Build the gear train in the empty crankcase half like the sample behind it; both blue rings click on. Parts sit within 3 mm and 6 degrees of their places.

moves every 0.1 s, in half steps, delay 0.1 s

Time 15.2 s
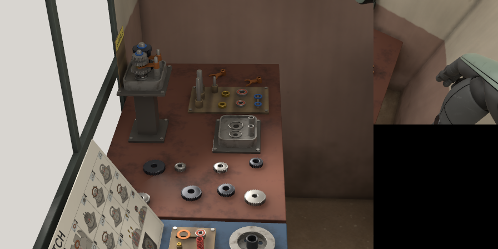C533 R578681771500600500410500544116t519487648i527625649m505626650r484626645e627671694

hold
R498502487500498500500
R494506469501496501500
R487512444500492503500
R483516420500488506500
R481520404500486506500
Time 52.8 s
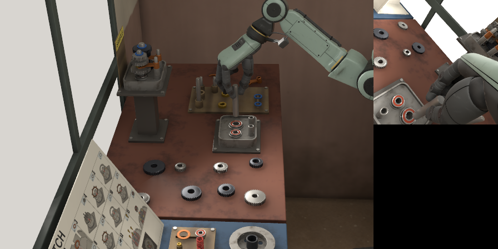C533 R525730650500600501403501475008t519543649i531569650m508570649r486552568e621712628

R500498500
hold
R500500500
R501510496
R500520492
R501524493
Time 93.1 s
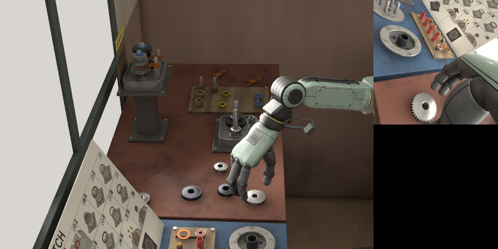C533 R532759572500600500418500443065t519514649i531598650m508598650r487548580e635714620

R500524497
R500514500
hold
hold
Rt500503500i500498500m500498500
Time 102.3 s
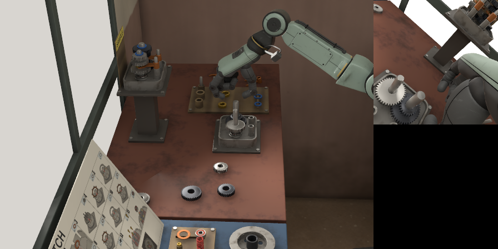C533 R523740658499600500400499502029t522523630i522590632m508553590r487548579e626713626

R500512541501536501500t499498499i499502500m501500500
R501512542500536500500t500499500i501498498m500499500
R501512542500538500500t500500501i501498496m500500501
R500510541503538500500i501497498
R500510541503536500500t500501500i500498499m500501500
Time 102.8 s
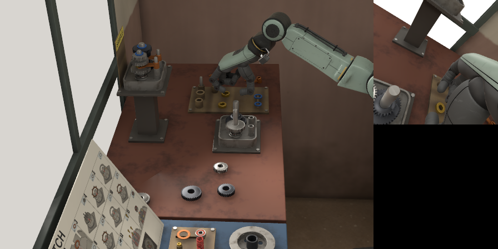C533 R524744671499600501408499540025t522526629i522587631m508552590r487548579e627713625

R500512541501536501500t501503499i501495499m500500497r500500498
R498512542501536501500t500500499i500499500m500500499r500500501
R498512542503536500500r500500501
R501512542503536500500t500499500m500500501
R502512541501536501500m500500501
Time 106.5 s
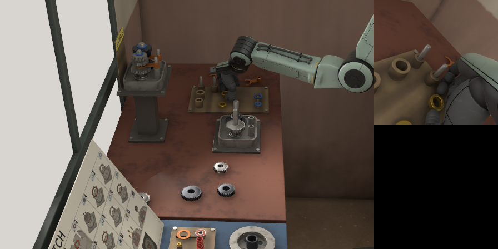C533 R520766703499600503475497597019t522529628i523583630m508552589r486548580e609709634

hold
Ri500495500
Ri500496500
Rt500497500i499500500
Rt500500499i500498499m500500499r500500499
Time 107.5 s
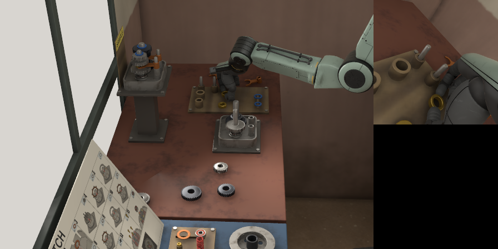C533 R520766703499600503475497597011t522535628i523577630m508552584r486548574e609709634

Rt500502500m500500496r500501497
R500498500m500500496r500501497
R500482500
R500460497m500501497r500501497
R502434486
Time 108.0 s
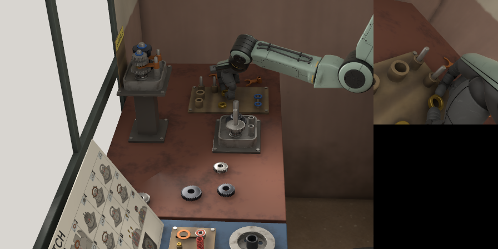C533 R520762703499600503475497597011t522534629i524576630m508553578r486550570e609709634

R505420469
R506426442500498500500
R508442416500494500500
R510456402500494497500
R512462401500496497500
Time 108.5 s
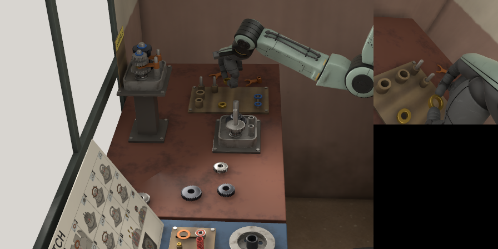C533 R522745689498600504473496596012t522534629i524576630m508554577r486550569e612710630

R512466398499494499500
R512468398497494500500
R512468404499494499500
R511470411499496499500
R507478432
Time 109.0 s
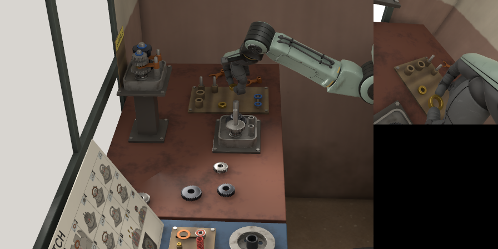C533 R525736662499600504468496595012t522534629i524576630m508554577r486550569e618712623

R505484455499498499500
R501492476
hold
R500500500
hold
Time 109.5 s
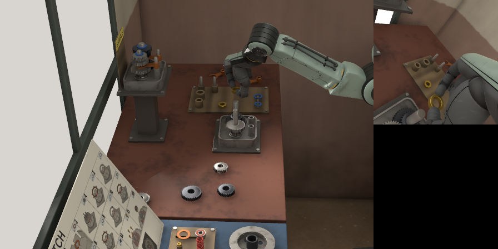C533 R526733654499600504467496594012t522534629i524576630m508554577r486550569e619712621

R500502497497500500500
R500508486494500503500
R498516476493500504500
R498524479494500503500
R500530489
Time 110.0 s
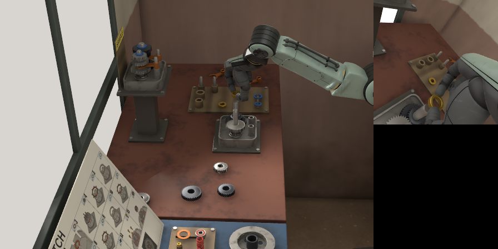C533 R525736650497600500467499594012t522534629i524576630m508554577r486550569e620712621

R500528494499498501500
R499522499497500503500
R500516500497500509500
R501514501495500514500
R504516501492500520500t501503498i500496499r500501500
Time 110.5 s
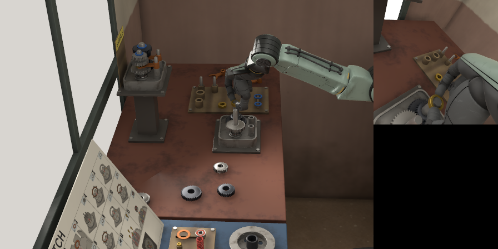C533 R525742649491600497467500594012t522534629i524576630m508554577r486550569e626713621

R503518500491500524500
R503518500494500524500
R503518500493500521500
R503518500495500514500
R501516501497500509500
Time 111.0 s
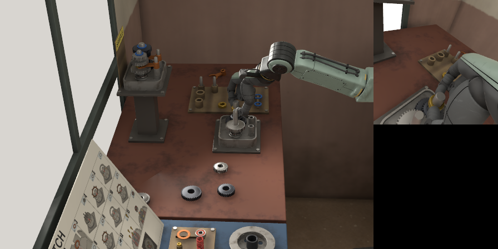C533 R525747649472596490467500594011t523535628i523576631m508554577r486551568e638714620

R500518500
R500520500
R501516499
Rt500502499i501497499
R500502500t500501500i500499500
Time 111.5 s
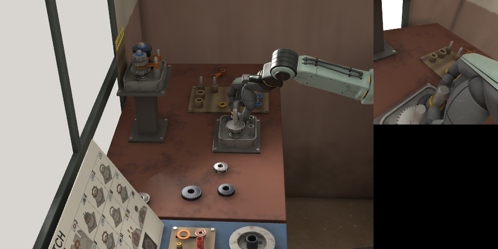C533 R525751649471595490467500594011t523535628i523577631m508554577r486551568e640714620

Rt500499500i500501500
hold
Rt500499500
Rt500499500i500501500
Rt500499500
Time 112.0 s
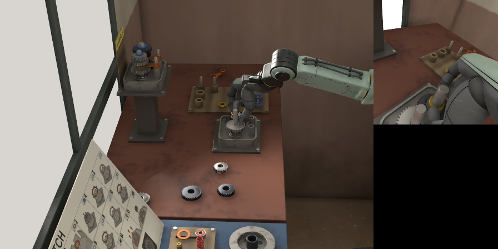C533 R525751649471595490467500594014t523533629i523578631m508554577r486551568e640714620

hold
Rm500500501r500500501
Rt500501500i500501499m500499506r500498505
Ri500500499m500498509r500497508
R500498500m500499509r500498508
R500482500t499500500
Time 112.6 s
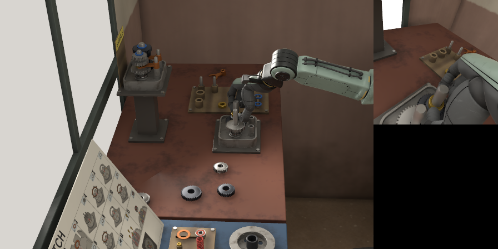C533 R525751649471595490467500594013t523533629i523579630m508552584r486548575e640714620

R500460500
R500434500m500501502r500500501
R500416500r500500501
R499404501r500500501
R497408506501496499500t500498500i500502500r500500501
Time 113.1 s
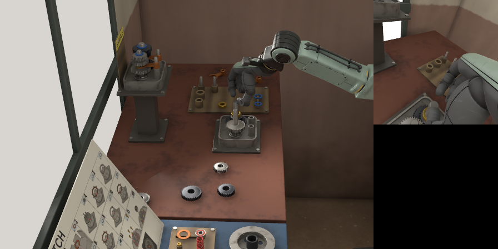C533 R525735649471595490467500594014t522533629i523579630m508553589r486548579e636714620

R492444526504486496500t500496500i499504500
R488488547508474491500
R487528557510468490500
R489552558511468491500i500501500
R487562557510468493500
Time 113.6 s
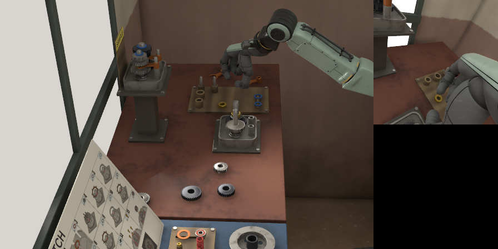C533 R523730659479597490448497586020t522529629i523583631m508553589r486548580e629713622

R487564557510468493500
R487564557513468493500
R487564557513470493500
R487562557510470493500
R489562555510468493500
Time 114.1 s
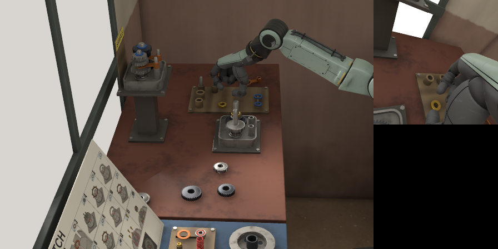C533 R519748676491599495423496563020t522529629i523583631m508553589r486548580e626713626

R490560554510470493500
R490556548510474493500
R492542537508480497500
R495528523506486497500
R497514511
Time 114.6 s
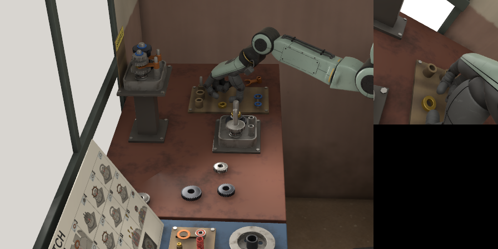C533 R518761687497600500411497545020t522529629i523583631m508553589r486548580e621712630

hold
R501500499501500501500
hold
hold
R494508494
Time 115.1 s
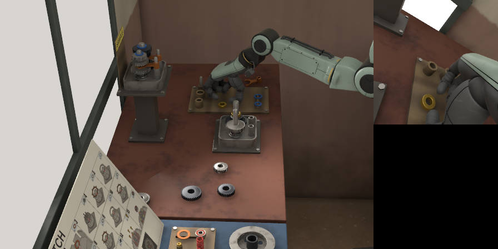C533 R517762688497600502410496544020t522529629i523583631m508553589r486548580e620712631

R490518490
R491520492
R497518497
R500512500
hold
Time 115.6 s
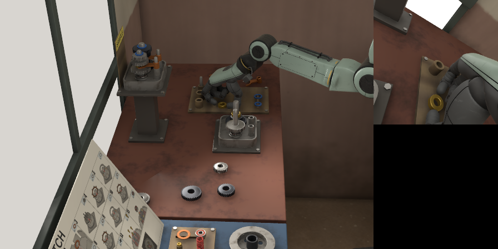C533 R516766686497600502410496544020t522529628i523583630m508553589r486548580e619712631

Rt500502500i500498500
Rt500505500i500495500
hold
Ri501495500
Ri501495500
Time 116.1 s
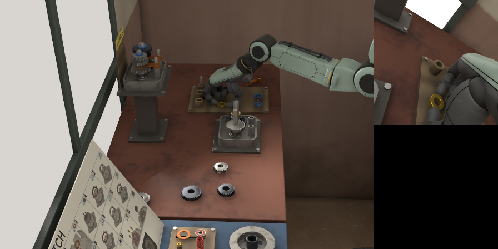C533 R516766686497600502410496544013t522534628i523579630m508553589r486548580e619712631

Ri500500501
Rt500499500i500499500
Rt500501499i500497498m500500496r500500497
Rr500500496
Rt501503499i501496499m500500496
Rm500500496r500500497
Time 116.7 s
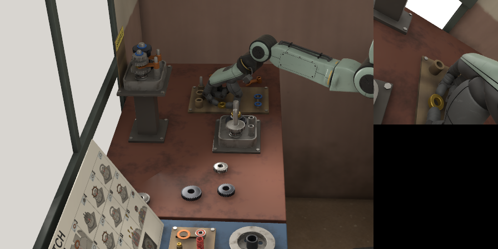C533 R516766686497600501410496544012t522534628i524577630m508553586r486548576e620712631

Rm500500496r500500497
Ri500496499m500500496r500500497
R500498500m500500496r500501497
R500482497500498500500r500501497
R501462493500494500500m500501497r500501497
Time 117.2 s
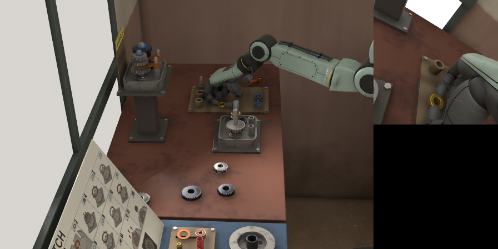C533 R516766686497600501410497544011t523535628i523577630m508553580r486549572e620712631

R502450477500482500500
R505448460500470500500t499502499r500501498
R506450450500464500500
R506450448499462499500
R504450449499462499500
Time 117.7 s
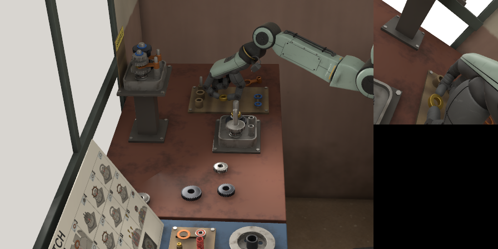C533 R517752677496600501402496522012t523535628i523577631m508554577r486550568e621712630

R506450450499462499500
R504450449499462499500
R506450448497462500500
R506456445497462500500
R506464442499462499500
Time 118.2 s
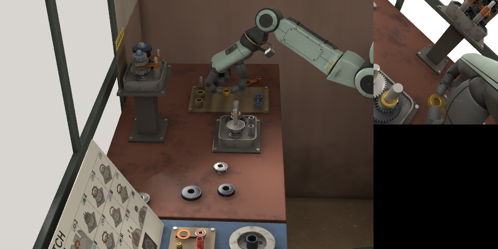C533 R519740665496600500401497490012t522535628i523577631m508554577r486551568e620712631

R506472439499462499500
R506478436499462499500
R506488436499464499500
R506494439499466501500
R504498452499474501500
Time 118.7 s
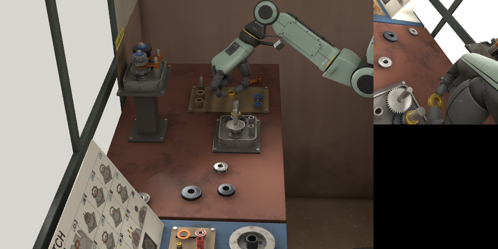C533 R521733646497600499411497454012t522535628i523577631m508554577r486551568e617711630

R503500467499482499500
R501500484
hold
hold
hold
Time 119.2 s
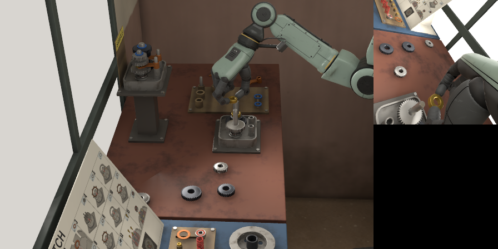C533 R521733640497600499417497444012t522535628i523577631m508554577r486551568e616711630

R507510490499498499500
R514522483
R511528486499500499500
R503528494
R501524499499500499500
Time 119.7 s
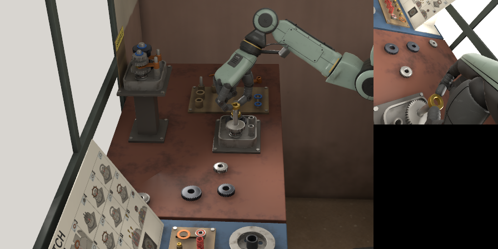C533 R523739638498600498417497444012t522535628i523577631m508554577r486551568e620712628

R500518500496500499500
R499514501491500495500
R500516503486500489500
R499516501480500486500
R499518501478500485500
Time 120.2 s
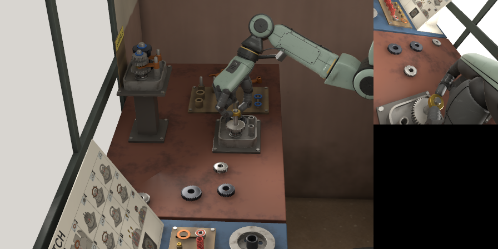C533 R523743637504599489417497444012t522535628i523577631m508554577r486551568e618712629

R497518503480500486500
R500516503481500488500
R501514501487500490500
R500514500493500496500
R500518500
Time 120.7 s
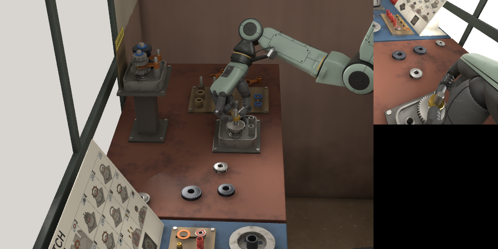C533 R523748637515595473417497444012t522535628i523577631m508554577r486551568e612710634

R501520499
R501516499
R500508500i501496499r500501500
Rt500501500i500499500r500501500
Rt500499500i500501500r500499500
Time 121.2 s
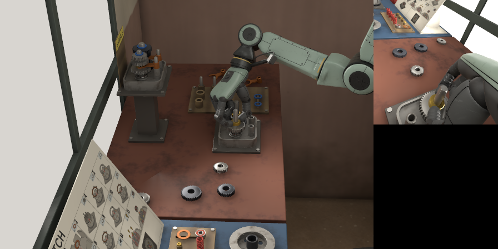C533 R524751637515595472417497444012t522535628i524577631m508554577r486551568e612710633

Rr500499500
Rt500499500
Rt500499500
Ri500500499
R500496500
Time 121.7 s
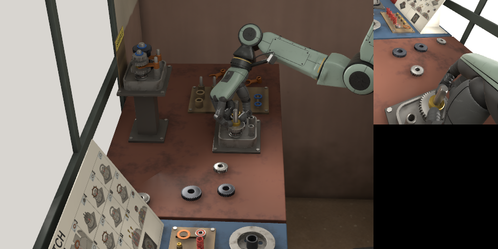C533 R524751637515595473417497444014t522533629i523578631m508554577r486550568e612710633

R500480500
R500462500i500501501m500499502r500500502
R500442500m500499506r500499506
R500430500i500501500m500498509r500499506
R500438500m500499508r500499507
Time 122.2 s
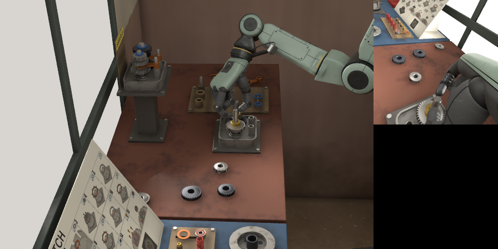C533 R524739637515595473417497444014t522533628i523579631m508552583r486549573e610709634

R500456500m500500506r500499505
R499476499r500499504
hold
Rm500500501
hold
hold
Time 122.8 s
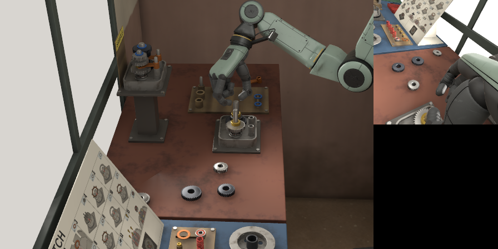C533 R523733637515595473417497444014t522533628i523579630m508552589r486548579e609709635

Rt500497505i498505507
Rt500485516i496518517r500500501
Rt501471520i496534518
Rt499464513i499534509
Rt499471503i501524500
Rt497485498
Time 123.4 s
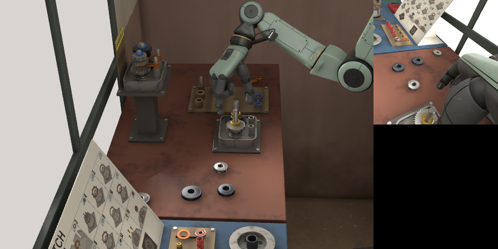C533 R523733637515595473417497444061t522504649i519614650m508552589r486548580e609709635

Rt498493498
hold
hold
hold
R498502520501500501500t500507501i500492501
R493506543503500503500t500511501i500489501
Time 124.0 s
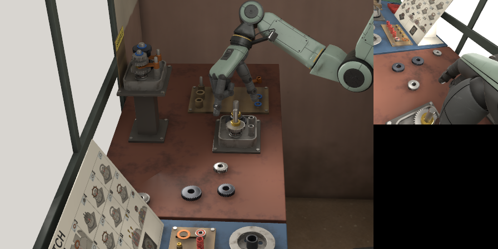C533 R523733637515595473417497444082t520487647i520625648m508552589r486548580e609709635

R489510567506500506500t500513501i500488501
R485512585509500508500t500511500i500490500
R483512597507500510500t499510500i499490500
R481512601507500510500t499510500i499490500
R483514602510500510500t500511500i500490500
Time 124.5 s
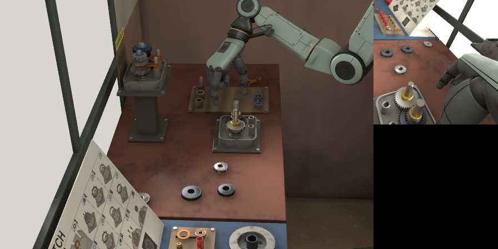C533 R519736659508597478417494444054t519506649i519605650m508552589r486548580e603705645

R484514601512502511500t500511500i500489500
R484514601510502510500t500510500i500489500
R481514601510500510500t500510500i500489500
R481514601510500510500t500509500i500489500
R483514599510502510500t500509500i501489500
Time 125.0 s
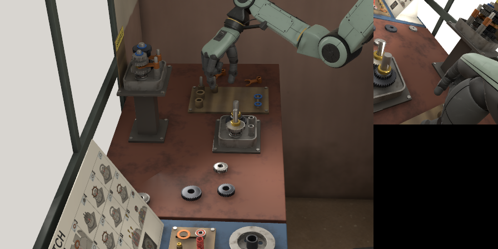C533 R514740687499599486418491443029t519523649i519588650m508552589r486548580e597698659

R484512595510502510500t500509500i500496500
R485512588510502510500t500508500i500496500
R489508567509500508500t500503500i500497500
R493506543506500506500i500498500
R495502520t501504499i501495499m500500498r500501498
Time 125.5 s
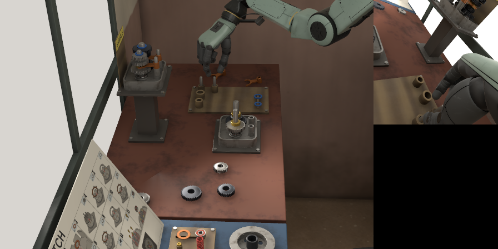C533 R510744710492599492418489443014t519533649i520579650m508552589r486548580e593689672

R497500506t500501500i500499500m500501500r500501500
Rt500504499i500497499m500500499r500500499
Rt500499500i500501500m500500501r500500501
R500502497t500501500i500499500
R503516491t501505499i501496499m500500498r500500498
